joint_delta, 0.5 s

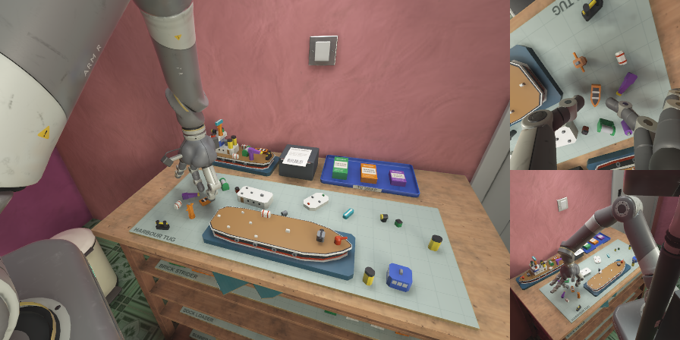R joints -8 40 34 108 -46 50 -38, 488 299 57, 0 -1 -100, 7 100 -1, 37, tips 0 -31 176, 30 122 159, 0 29 178, -30 122 159. Torso joints 701. Base. Camera 191 -269 505, 56 64 -53, 73 -68 -5

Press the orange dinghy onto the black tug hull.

R497509495501498486510501t500500501i500503497m500500500r500503497
